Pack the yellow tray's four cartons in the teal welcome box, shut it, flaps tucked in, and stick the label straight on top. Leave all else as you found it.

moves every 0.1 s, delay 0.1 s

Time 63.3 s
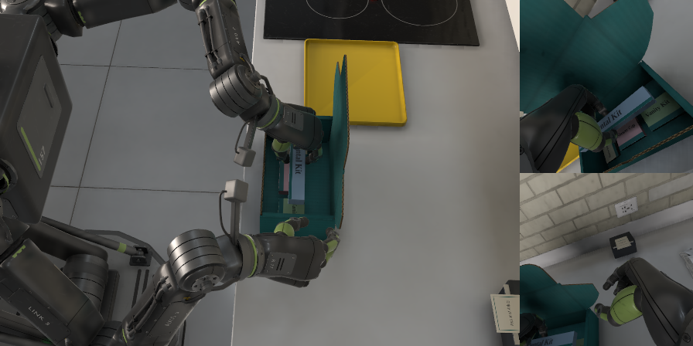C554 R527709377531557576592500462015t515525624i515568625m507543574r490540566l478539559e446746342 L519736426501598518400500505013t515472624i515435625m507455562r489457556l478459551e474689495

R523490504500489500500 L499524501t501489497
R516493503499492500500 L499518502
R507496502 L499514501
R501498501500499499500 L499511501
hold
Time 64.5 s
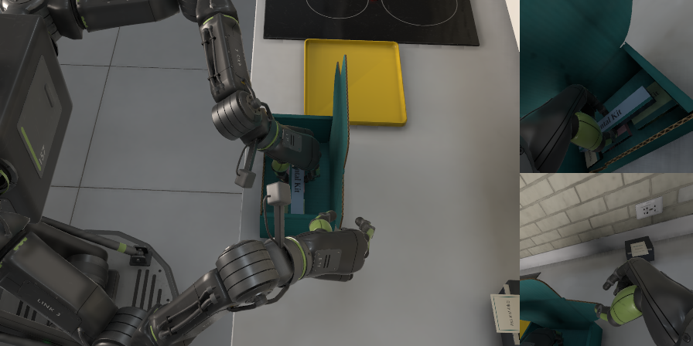C554 R534706378521557579597499474015t515525624i515568625m507543574r490540566l478539559e452740344 L519747426501598517400500506012t515472624i515434625m507455562r489457556l478459551e475694495

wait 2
Lt501495499i501505499
Lt499500500i500501500
Lt500502500i500498500
Lt500504500i500496500
Lt500504500i500495500
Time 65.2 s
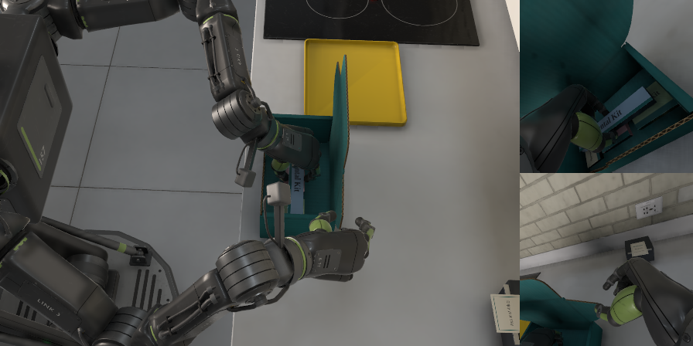C554 R534706378521557579597499474015t515525624i515568625m507543574r490540566l478539559e452740344 L519747427501598517400500506016t515475624i515432625m507455562r489457556l478459551e475694495

Li500497500m500500501r500500501l500500501
Lm500501505r500500503
Lm500501506r500501503l501502505
L499491501m500500506r500502506l501501503
L499476501i500499500m499500506
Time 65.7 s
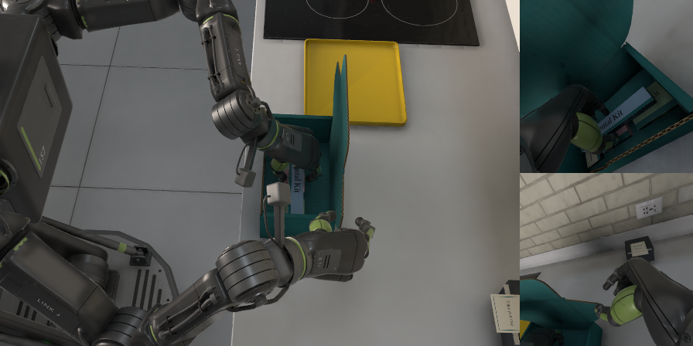C554 R534706378521557579597499474015t515525624i515568625m507543574r490540566l478539559e452740344 L519746427501598517400500506020t514478625i515429625m507456569r490459560l478460555e475694495

L498462506497500500500t501496500i500503500m499500506r500501505l501501504e496481509
R498498502 L494455514491499500500t501492499i501507499m500500502r500500502l501501503e493480526
R498498502 L491454525484497499500t500497500i500503500m500500502r500500502l500501503
L491457534479496499500t500501500
L495461539476496499500r500500501
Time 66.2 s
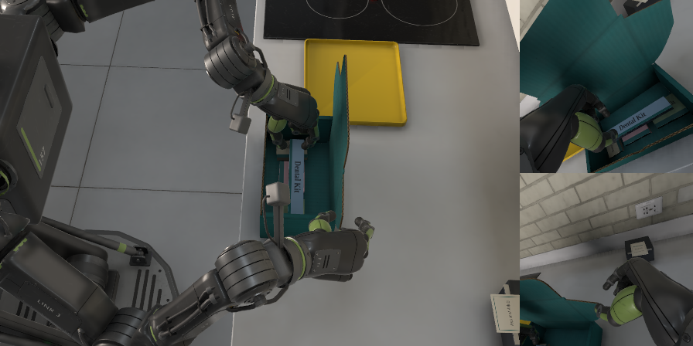C554 R534706378521557579597499474015t515525624i515568625m507543574r490540566l478539559e452740344 L517724435503600496400503502014t515473624i515432625m506457574r490460566l478461559e470687512

L501466542475496499500
L507469544476497500500
L511470545476497500500e471513549
L514473545476496499500
L516476544476496499500
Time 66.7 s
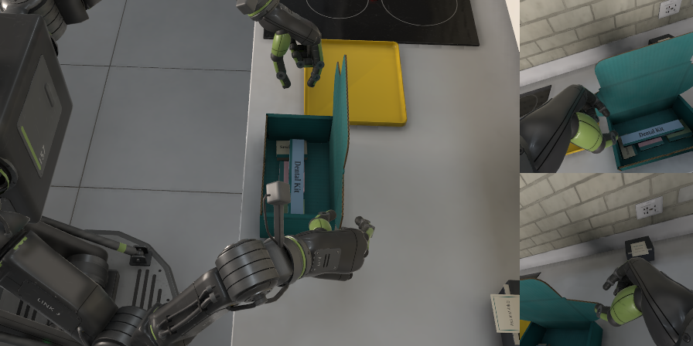C554 R534706379521557579597499474015t515525624i515568625m507543574r490540566l478539559e452740344 L521706457506588452400503493016t515475624i515432626m506457574r490460566l478461559e456693540

L522486540476496499500
L531499534476496499500
L534508527478496499500
L529510520482496499500
L519507512489497499500
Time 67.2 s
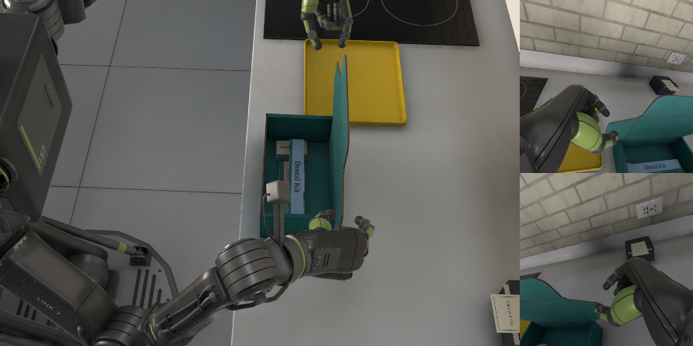C554 R534706379521557579597499474015t515525624i515568625m507543574r490540566l478539559e452740344 L537705474511561421401500486016t515475624i515432626m506457574r490460566l478461559e448705549

L507503505
L500499500499500500500
L498498499
hold
R499502504t500505500i500495500 L498502495t500495500i500505500
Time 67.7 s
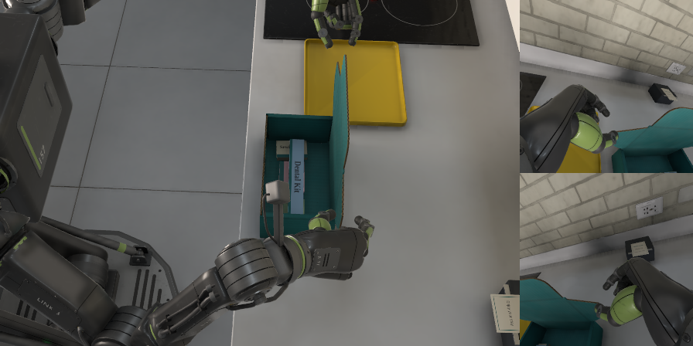C554 R534706379521557579597499474015t515525624i515568625m507543574r490540566l478539559e452740344 L539705475512557419401500485016t515475624i515432626m506457574r490460566l478461559e448707549

R499506512 L498505487
R499508517i500495500 L497508481t500495500i500506500
R499508518t500501500i500498500 L497509479i500503499e507500494
R499509518t501506498i501493498m500500499r500500498 L497509480t501492498i501508498m500500498r500500498l501500499
R499509517t500502499i500497499m500501500r500500499 L497507481t500498499i500503499m500500499r501500500l501500500
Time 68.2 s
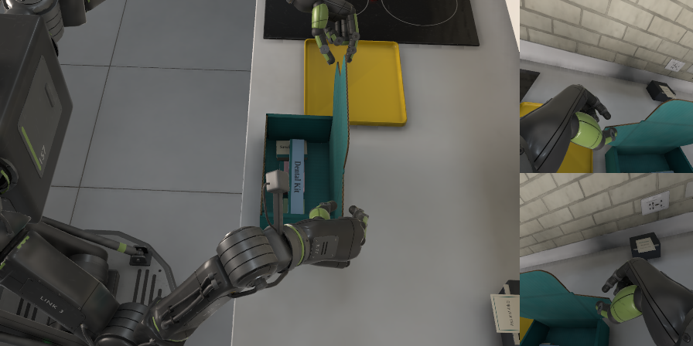C554 R534711387521557579597500474006t515531624i516561625m507543574r490540566l478539559e452744347 L539710466512558419401500485004t515468624i516440625m506456574r490460566l478461559e451707547

R499505513500500500500t500507498i501492498m500500498r500500498l500500499 L498506486t500494498i501507498m500500498r500500499l501500499
R499502506t501511497i502489496m500500497r500500497l501500497 L498503493t499504501i499496501m500500501r500500501l500500501
Rt501512496i502488495m500500497l501501497 Lt500498500i500501500m500500501r499500500l500499500
Rt500495502i499505502m500500502r500500502l500500502 Lt501493498i501506498m500500498r500500497l500499498
Rt500500501i500500501m500500501r500500501l500500501 Lt500498501i500501501m500500501r500500501l500500501
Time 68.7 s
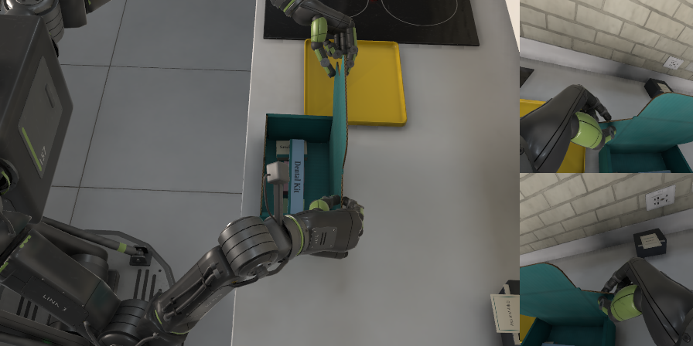C554 R534713391521557579597500474000t516538622i517554623m507543572r490540563l479539557e452745349 L538712463512557419401500485000t516463623i516444624m506456573r490460565l479460558e452708546

Rt501507498i501493498m500500497r500501498l500501499 Lt500500502i500499502r500500501
Rt501513496i502487495m500500497r500500497l501501497 Lt500502501i500497501
R499499500m500500497r500500497 Lt500491497i501509497m500500498r500500498l500500498
Rt501511496i502490496m500500497r500500497l500501498 Lt501484494i502516494m500500497r500500497l501500497
Rl500500498 Lt500500501i500499501m500500501r500500501l501500500
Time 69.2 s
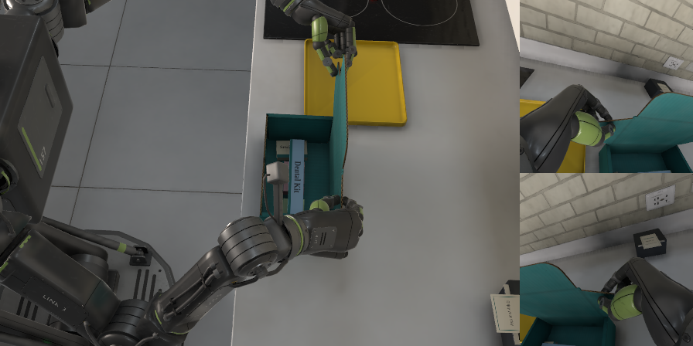C554 R534713391521557579597500474000t516539622i517552623m507544568r490540561l479540555e452745349 L538712463512557419401500485000t515460623i517447624m506457572r490460564l479461558e452708546

Rm500500497r500501497l500500498 Lt500498500i500501500m500500501r500500501
Ri502489496m500500497l500501498 Lt501491497i501507497m500500498r500499499l500499499
Lt502486494i502513494r500500497l500500497
Rt501511496m500501498r500501498l500501498 Lm500500497r500500497l501500497
Lt502486495i503513495m500500497r500500497l501499498
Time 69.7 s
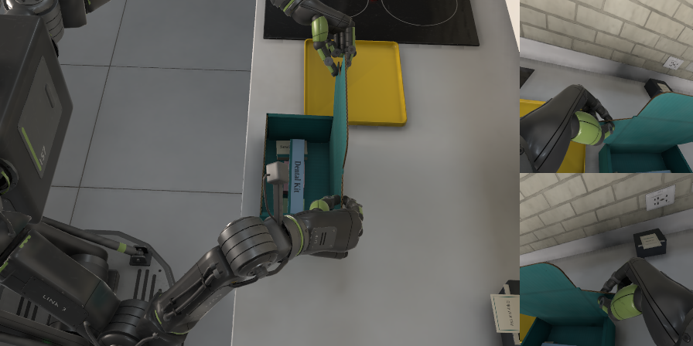C554 R534713391521557579597500474000t516539622i518552624m507544564r490542557l478542552e452745349 L538712463512558419401500485000t515459623i517447624m506456570r490460562l479461556e452708546

Li502513495m500500497r500500497l501499498
Rt501512496i501488495m500501499r499501499 Lm500500497l500500498
Lt502487495m500500497r500499497l500500498
hold
Lm500500497r500499498l500499498
hold
Lm500499498r500499498
hold
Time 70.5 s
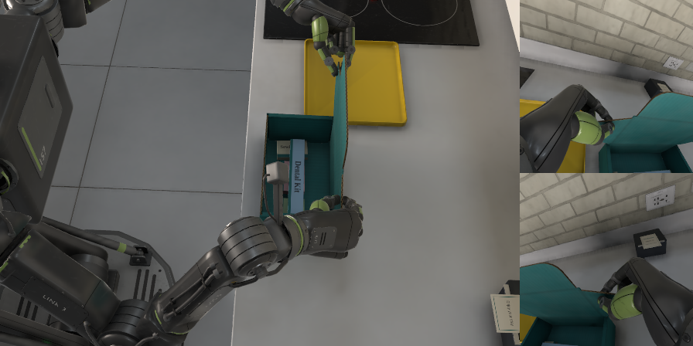C554 R534713390521557579597500474000t516539623i517552624m507546563r490543556l478542551e452745349 L538712463512557419401500485000t515459623i516447624m506455563r490458556l478459551e452708546

hold
hold
R499499499 L499499498
Lm500500499r499499499l500499499
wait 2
R497500500500508500500 L497500499500493500500
R495500500500516500500 L494500498500485500500
R493499501500518500500 L493499498500481499500
R493499501500519500500 L494499498500481499500
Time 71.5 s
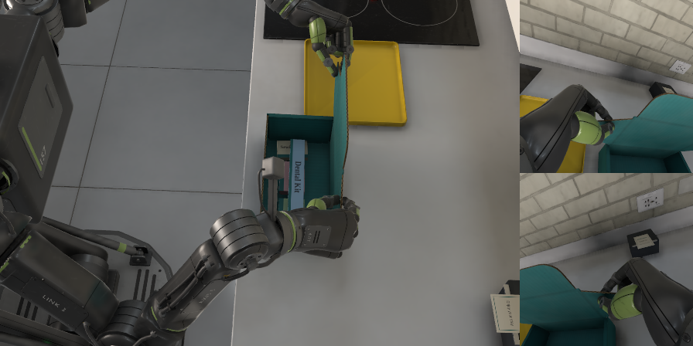C554 R533713390533557575592500460000t516539623i517552624m507546563r490543556l478542551e450748350 L537712462524557422404500471000t515459623i516446625m506455563r490457555l478458550e451707546

R494499502500519500500 L494500497500481500500
R494499502500518500500t503512496i502487495 L494499497500481500500
R493499503500518500500 L493499497500481500500
R493499504500519500500 L493499496501481500500e514496484
R492499505500519500500 L491499495501481500500t505488495i503515493e516493481
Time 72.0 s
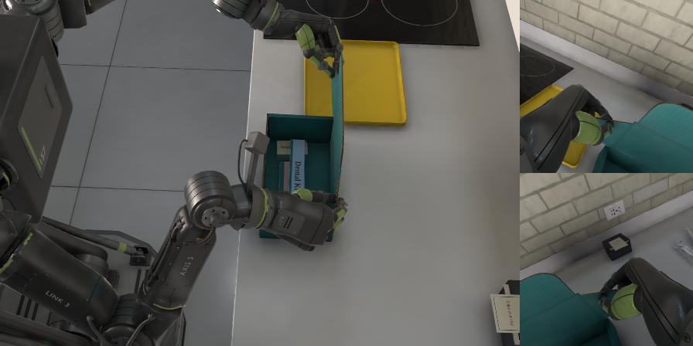C554 R531713391557557559572500431000t515540623i517553625m507546563r490543556l478542551e451750356 L535712462550557435421500439000t514458623i516446625m506455563r490457555l478458550e456707541

R490499507500518500500 L489499493500481500500
R486500514500516501500t504511496i502485493e509497517 L485500487500483500500
R484498521500514501500e511492515 L482498480500486500500t505490497
R486499527500509500500e510490512 L482499473500491500500
R489502528499504500500e507494512 L485502472500496500500
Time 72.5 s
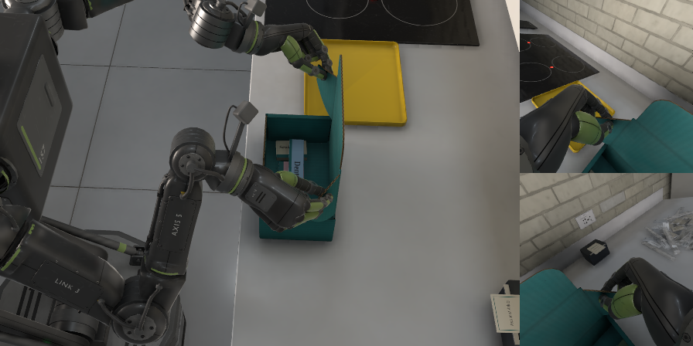C554 R526713396572557539547500412000t516541623i517554625m507546563r490543556l478542551e455748363 L529712457568557453443500418000t515457623i517444625m506455563r490457555l478458550e466705528

R485507519e500503507 L482507482
R478513510e492512501 L476513493t500487495i502516494
R475518505500498501500e487517496 L474518496
R478522504e485518495 L477522497
R482526503e483519493 L481526499
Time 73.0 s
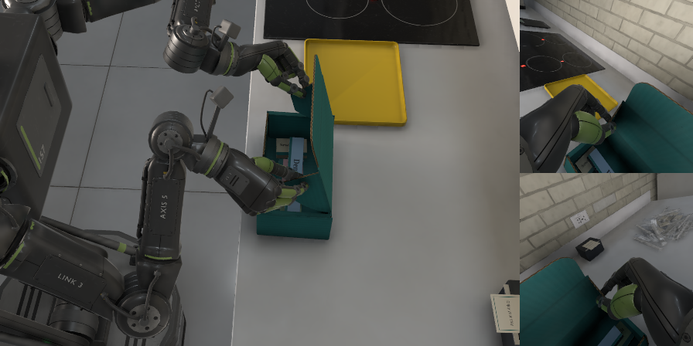C554 R516718402574556536544499410000t518538623i517554625m507546563r490543556l478542551e451753363 L519717453570556456446500416000t518460624i516444625m506455563r490457555l478458550e466708526

R485528502e479522496 L484528500
R489528501t499513495e478522498 L488528500t498486494
R492526501e480518496 L492525499
R496518501 L496516499
Rt500515495i502487495 L499507498
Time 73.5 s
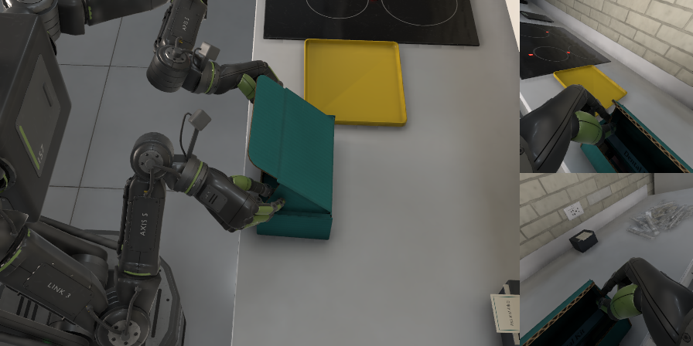C554 R509731402574557536544499410000t517537624i517552624m507546563r490543556l478542551e441762361 L512730454569556455446500416000t517461624i516446625m506455562r490457555l478458550e465715527

hold
L499501498
Rt499512496i500490496 Lt499489496i502511495
Rt500504499i500496499 Lt500496499i501504499
Rt500499500i500501500 Lt500501500i500499500
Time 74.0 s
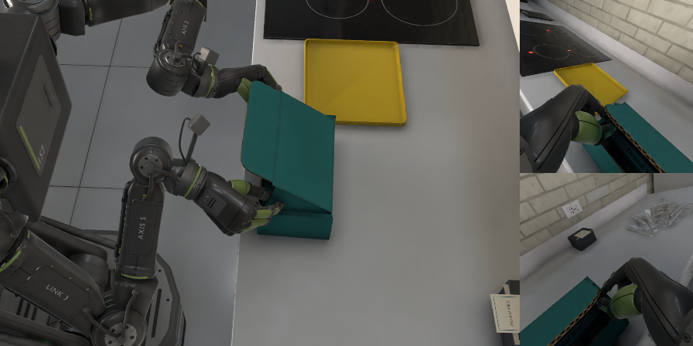C554 R509731402574557536544500410000t518537624i518553624m507546563r490543556l478542551e441762361 L512731454569556455446500416000t517461624i516446625m506455562r490457555l478458550e465715527

Rt500497500i500503500 Lt500503500i500497500
Rt500495500i500505500 Lt499505500i499496500
Rt498493500i498510500m500499505r500500503l500498504 Lt498510500i499491500m500501505r500501504l500502504
Rt498495500i498510500m500498507r500499504l500499503 Lt498507500i499491500m500501504l500501503
Ri497508500m500498507r500498507l501498505 Li499492500m500501508r500502506l501502506
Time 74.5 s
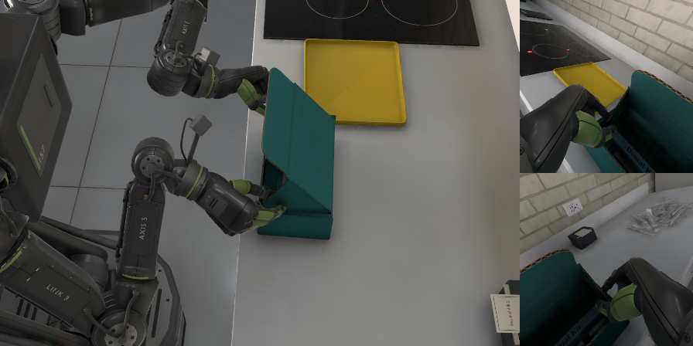C554 R509732402573558537545500411008t517530624i517562625m507545566r490542558l478540553e441762361 L512731453569557455445500416008t517469624i515437625m507456565r490458558l478459553e465715527

R498498499t499498500i498503501m499500506r500499504l501500503 L498497501t499502500i499494500r500501503l500500503
R493493494m500500502r500501503l500500503 L491490508i500500501m500499504r500500502l500500503
R487487489t499499500m500500502r500500502l500500502 L485484516501501500500t499508500i500496500m500500502r500500502
R483482489499499499500m500500502r500500502e502499501 L488484519501508501500t499519500i500485500m500500502l501500502
R482480492497499499500l501500501e495512533 L496487518501515501500t500529500i500473500r500500502
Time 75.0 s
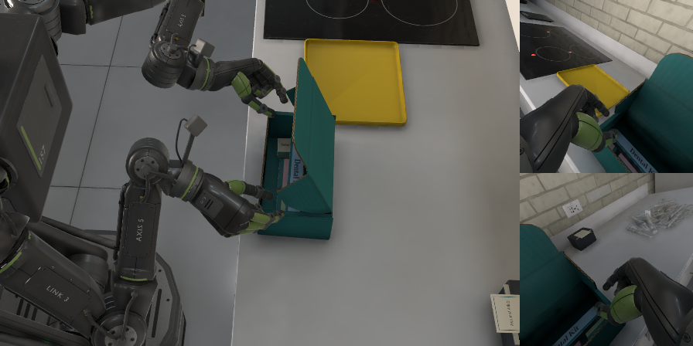C554 R506729399573557537546499411013t515528624i515567626m507543573r490541564l478540558e442762361 L508727458567558454443500418019t515476624i515428625m507457572r490459563l478460557e460713535

R484478501491498498500r500499501l501500501e495515554 L504493514502520500500t501529499i501472499m500500502r500500502
R486477511486496497500r500499501e500506552 L509498511502524500500i501482498r500500502l500501501
R487476517483495496500e505498541 L512500508502525501500t500512499i500491498
R489476519483495496500r500500501e507493532 L513500507502525500500
R491477520483494496500e509490524 L513500505502525500500
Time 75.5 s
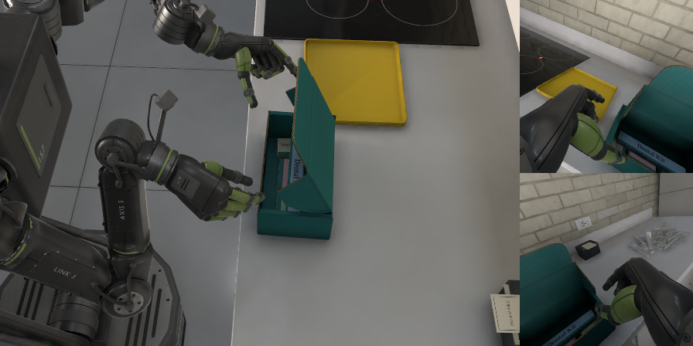C554 R498717403573561529551478417013t515528624i515567626m506543574r490540565l479540559e442764384 L511725463543560433415502447070t515511623i515395624m507457574r490459566l478461559e442709554

R492477521483494495500e511488518 L513501505502526501500l501500500
R494478522483494495500e513486513 L514501504502526501500
R497479524484494496500e514484509 L515500504501525500500
R500480524484494496500e515482505 L515501502501523500500
R501481524485494496500e516481502 L516502501502522499500
